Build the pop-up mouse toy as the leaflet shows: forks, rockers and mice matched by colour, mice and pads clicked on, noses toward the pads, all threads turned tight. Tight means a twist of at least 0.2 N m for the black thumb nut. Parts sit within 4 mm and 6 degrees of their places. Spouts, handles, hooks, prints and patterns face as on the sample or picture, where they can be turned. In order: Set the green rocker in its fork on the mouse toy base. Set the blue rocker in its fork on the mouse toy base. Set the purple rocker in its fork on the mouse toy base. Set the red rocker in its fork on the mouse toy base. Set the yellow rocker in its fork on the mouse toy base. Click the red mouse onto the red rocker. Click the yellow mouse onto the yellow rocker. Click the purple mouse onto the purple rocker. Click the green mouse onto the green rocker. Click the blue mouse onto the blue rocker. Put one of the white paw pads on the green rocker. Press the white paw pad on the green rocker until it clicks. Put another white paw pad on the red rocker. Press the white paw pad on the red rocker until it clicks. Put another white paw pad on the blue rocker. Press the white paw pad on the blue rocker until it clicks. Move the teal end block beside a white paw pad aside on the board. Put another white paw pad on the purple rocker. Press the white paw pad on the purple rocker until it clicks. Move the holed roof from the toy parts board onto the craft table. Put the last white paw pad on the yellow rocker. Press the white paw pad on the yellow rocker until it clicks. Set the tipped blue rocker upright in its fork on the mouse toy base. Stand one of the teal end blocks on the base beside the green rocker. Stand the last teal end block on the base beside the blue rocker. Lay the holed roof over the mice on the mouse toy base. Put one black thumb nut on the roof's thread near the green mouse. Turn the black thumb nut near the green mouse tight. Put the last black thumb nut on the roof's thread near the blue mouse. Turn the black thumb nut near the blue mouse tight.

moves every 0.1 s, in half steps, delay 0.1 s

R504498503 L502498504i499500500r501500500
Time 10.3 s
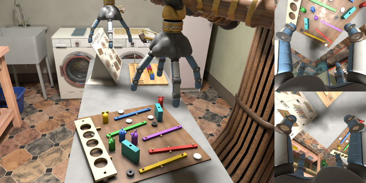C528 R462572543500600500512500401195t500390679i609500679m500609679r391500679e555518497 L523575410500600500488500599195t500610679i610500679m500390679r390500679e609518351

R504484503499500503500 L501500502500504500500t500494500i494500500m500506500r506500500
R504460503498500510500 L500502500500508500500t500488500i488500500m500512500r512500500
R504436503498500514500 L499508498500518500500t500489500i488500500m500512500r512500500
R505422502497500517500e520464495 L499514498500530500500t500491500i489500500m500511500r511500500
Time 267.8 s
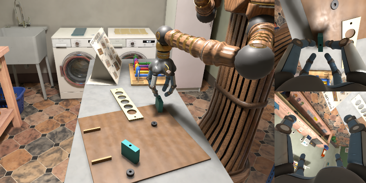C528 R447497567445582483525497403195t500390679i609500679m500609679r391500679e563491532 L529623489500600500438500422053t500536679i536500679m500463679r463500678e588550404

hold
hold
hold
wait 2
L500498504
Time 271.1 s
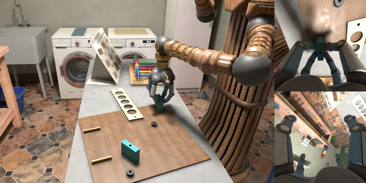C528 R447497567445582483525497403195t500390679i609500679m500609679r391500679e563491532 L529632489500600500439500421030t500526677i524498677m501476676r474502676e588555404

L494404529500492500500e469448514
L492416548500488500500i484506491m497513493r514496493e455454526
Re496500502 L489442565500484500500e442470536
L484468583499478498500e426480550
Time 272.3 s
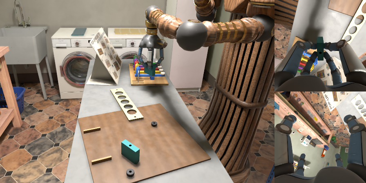C528 R447497567445582483525497403195t500390679i609500679m500609679r391500679e563491532 L518606544500600500487500401030t500526677i524498677m501476676r474501676e546540445

L475488625501466502500e452492615
L475484625501466502500e460494616
L476486624501466502500e468496615
L475486625502466504500i483509491m495512494e475494620
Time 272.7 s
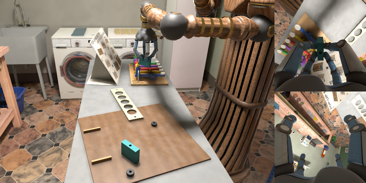C528 R447497567445582483525497403195t500390679i609500679m500609679r391500679e563491532 L512604571501600499514499401030t500526677i524499677m501476676r474501676e535537471

L475488625502466504500e483498619
L476486624503466501500e490496624
L476486622503466501500e498496623
L474486623502464504500e507494627
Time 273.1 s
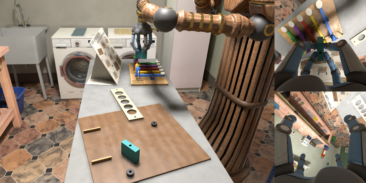C528 R447497567445582483525497403195t500390679i609500679m500609679r391500679e563491532 L506601599501600499540499408030t500526677i524499677m501476676r474501676e530535499

L476486622502466504500e516494627
L477488615502468504500e524494626
L478488603502470504500t500489494i483510490m494512494r514493493
L481488586502474504500
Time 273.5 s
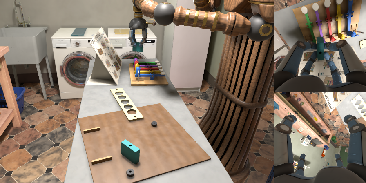C528 R447497567445582483525497403195t500390679i609500679m500609679r391500679e563491532 L501598627502600499562498422030t500526677i524499677m501476676r474501676e534533529

L484492569502480504500
L488502550502486504500
L491512533502490504500
L492526517502494504500
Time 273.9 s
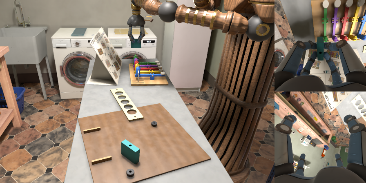C528 R447497568445582483525497403195t500390679i609500679m500609679r391500679e563491532 L498597644502600499574498433030t500526677i524499677m501476676r474501676e542534551

L498534505e502516510
L501524497e498508496
Li483511490m493511494
hold
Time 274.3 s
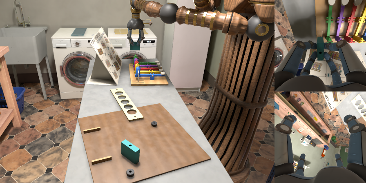C528 R447497567445582483525497403195t500390679i609500679m500609679r391500679e563491532 L496603646501600499576499435030t500526677i524499677m501476676r474501676e543536554

hold
L502498499
hold
L504504498
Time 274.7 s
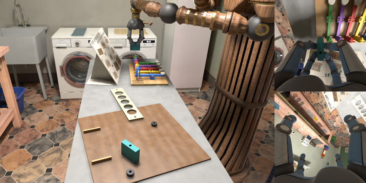C528 R447497567445582483525497403195t500390679i609500679m500609679r391500679e563491532 L496603646500600500576500435030t500526677i524499677m501476676r474501676e543536553

L504516498
L504532498500502500500
L504546498
L504554498
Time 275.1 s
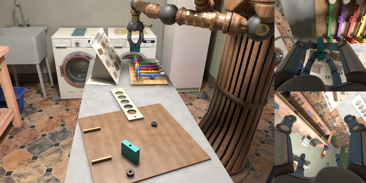C528 R447497567445582483525497403195t500390679i609500679m500609679r391500679e563491532 L496606646500600500576500435030t500526677i524499677m501476676r474501676e543539553

L504556498
L504554498
L504554498i483511491m492511495r514492493e503526501
Re493502503 L504546498e504522500
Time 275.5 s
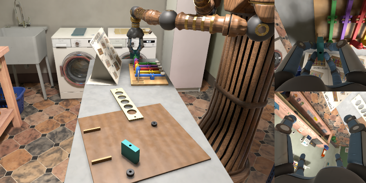C528 R447497567445582483525497403195t500390679i609500679m500609679r391500679e563491532 L496620647500600499575499434030t500526677i524499677m501476676r474501676e543546554

L504534498e504520500
L504522498
hold
hold
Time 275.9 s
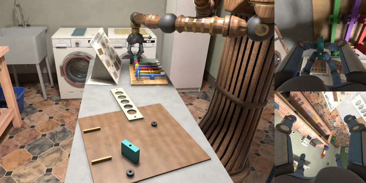C528 R447497567445582483525497403195t500390679i609500679m500609679r391500679e563491532 L497629646500600500575499434030t500526677i524499677m501476677r474501676e543550554

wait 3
Lm491512494r515492493
L502496495
hold
hold
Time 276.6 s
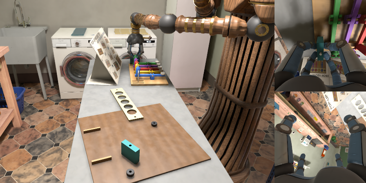C528 R447497567445582483525497403195t500390679i609500679m500609679r391500679e563491532 L496629646500600500575500434030t500526677i524499677m501476677r474501677e543550554

hold
L504504498
L504512498
L504514498
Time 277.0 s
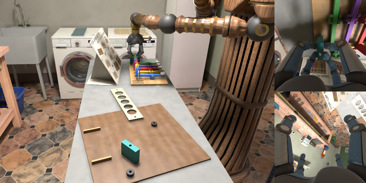C528 R447497567445582483525497403195t500390679i609500679m500609679r391500679e563491532 L496630646500600500575500434030t500526677i524499677m501476677r474501677e543550553

L504512498
L504506498
hold
hold
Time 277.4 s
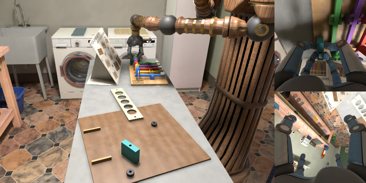C528 R447497567445582483525497403195t500390679i609500679m500609679r391500679e563491532 L497633646500600500575500434030t500526677i524499677m501476677r474501677e543552554

Lt500491496i488504494m493509496r511496495
Lt500497499i496503498m497503499r504498498
Lt500501500i501500500m500499500r499500500
Lt500502500i501501500m500499500
Lt500502500i502501500m500498500r498499500
Lt500502500i502501500m499498500r498499500
Lt500503500i504501500m499496500r496499500
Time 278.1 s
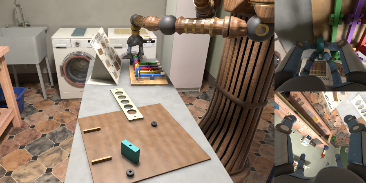C528 R447497567445582483525497403195t500390679i609500679m500609679r391500679e563491532 L497633646500600500575500434034t500528677i526498677m502474677r472502677e543552554

Lt500503500i504502500r496499500
Li502501500
L501496497i504501501m500496501r499500501
L501492497t500502501i504500501m499496501r498500501
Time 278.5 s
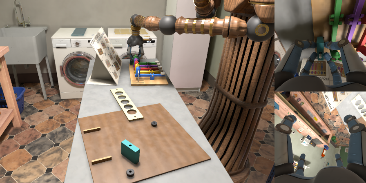C528 R447497567445582483525497403195t500390679i609500679m500609679r391500679e563491532 L497633646500600500575500434040t500531677i530499677m501471677r469501677e543552554

L504474498t500503501m499496501
L504450498i503500501m499497501r498499501
L503422496t500502501
L502408490t500502501i503500501m500497501r497500501e494450487
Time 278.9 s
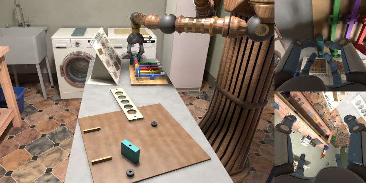C528 R447497567445582483525497403195t500390679i609500679m500609679r391500679e563491532 L496627646500600500575500434047t500534678i534499678m500467678r467501678e543549553

L503424479500502500500
L504452465500504500500r498500500
L502480444500504500500t500501500
L501494427500506500500
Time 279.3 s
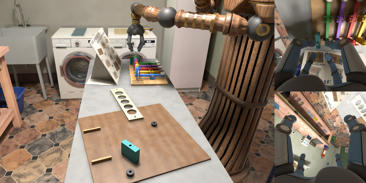C528 R447497567445582483525497403195t500390679i609500679m500609679r391500679e563491532 L497612642500600500574500433051t500536679i536499679m500465679r464500679e540541547

L500502405499510498500e469502397
L501502389499510498500e471500386
L502502377499512498500e476504374
L503504370499514498500e483506371
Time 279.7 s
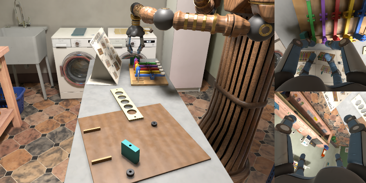C528 R447497567445582483525497403195t500390679i609500679m500609679r391500679e563491532 L496611625499600500571501429052t500536679i536499679m500464679r464500679e532540524

L501504367498512496500e493504368
L501504365498512496500e501504371
L501504367499512498500e507506379
L501504367499514498500e515508378
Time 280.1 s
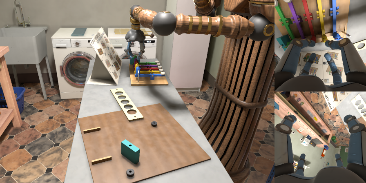C528 R447497567445582483525497403195t500390679i609500679m500609679r391500679e563491532 L496612593499600501563501422052t500536679i536500679m500464679r464500679e530540495

L501504367498514496500e524504382
L501504367498512496500e529502387
L501506367497512499500e537508390
L498500368498512501500e541504395
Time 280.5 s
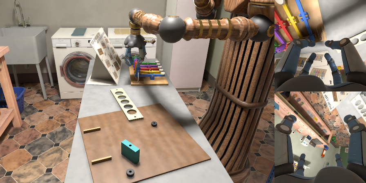C528 R447497567445582483525497403195t500390679i609500679m500609679r391500679e563491532 L496614564500600501555501416052t500536679i536500679m500464679r464500679e536541467

L500506369499512498500e546506401
L500500369499512498500e551502405
L503506370497514499500e555508410
L499502370497514499500e559504415
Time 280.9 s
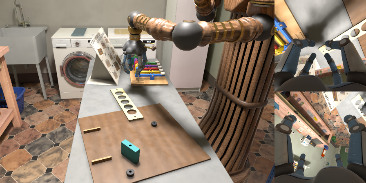C528 R447497567445582483525497403195t500390679i609500679m500609679r391500679e563491532 L496614534500600501546501411052t500536679i536499679m500464679r464500679e547541443

L500504372499512498500e564504419
L500504372499512498500e564502426
L500502372497512499500e565504432
L500500372498512501500e564504439
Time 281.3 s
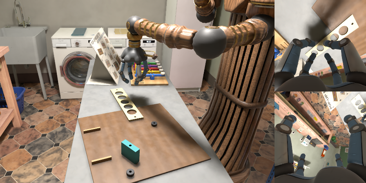C528 R447497567445582483525497403195t500390679i609500679m500609679r391500679e563491532 L495615505500600501537501407052t500536679i536499679m500464679r464500679e561542424

L501502371498512501500e563502446
L501504371497512499500e563504451
L500504374497512499500e557506458
L500502374498512501500e554502464
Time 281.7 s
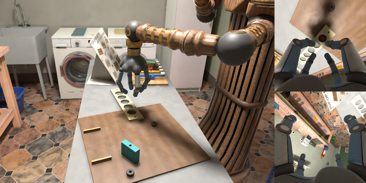C528 R447497567445582483525497403195t500390679i609500679m500609679r391500679e563491532 L495616479500600501528501404052t500536679i536500679m500464679r464500679e577542410

L500502372498512501500e552500469
L500502372498512501500e545502474
L500502372498512501500e540504477
L500502372498512501500e534504482
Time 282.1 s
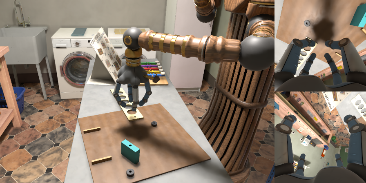C528 R447497567445582483525497403195t500390679i609500679m500609679r391500679e563491532 L494617450500600501519501402052t500536679i536499679m500464679r464500679e590542403

L501502376498512501500e527504487
L502500382498512501500e520506491
L501500398498510501500e511504495
L501502413497508499500e500502500
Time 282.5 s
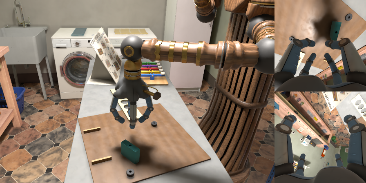C528 R447496567445582483525497403195t500390679i609500679m500609679r391500679e563491532 L494618418500600501508501400052t500536679i536499679m500464679r464500679e597543399

L502502433497506499500
L499506452498504501500
L500518471
L500528487498502501500
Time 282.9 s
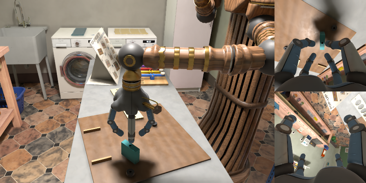C528 R447497567445582483525497403195t500390679i609500679m500609679r391500679e563491532 L494620401501600501503501400052t500536679i536499679m500464679r464500679e599544398

L503520496
hold
L502496504498500501500
hold
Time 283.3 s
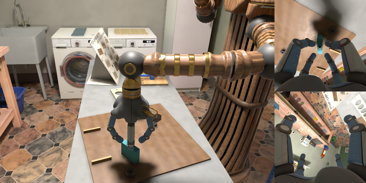C528 R447497567445582483525497403195t500390679i609500679m500609679r391500679e563491532 L494624399500600501502501400052t500536679i536499679m500464679r464500679e599547398

hold
hold
L500498504
L501498506
hold
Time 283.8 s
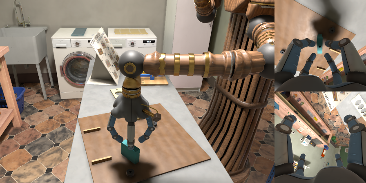C528 R447497567445582483525497403195t500390679i609500679m500609679r391500679e563491532 L494624399500600500502500400052t500536679i536499679m500464679r464500679e599547398

hold
hold
L500506504
L499518507
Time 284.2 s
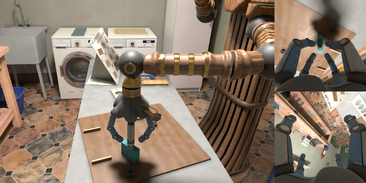C528 R447497567445582483525497403195t500390679i609500679m500609679r391500679e563491532 L494624400500600500502500400052t500536679i536499679m500464679r464500679e599547398

L501532506e487518506
L502540504t500497500i496501500m500503500r502500500e487522506
L501536502t500495500i494501500m500505500r504500500e494520505
L501524502t500495500m500505500r504500500
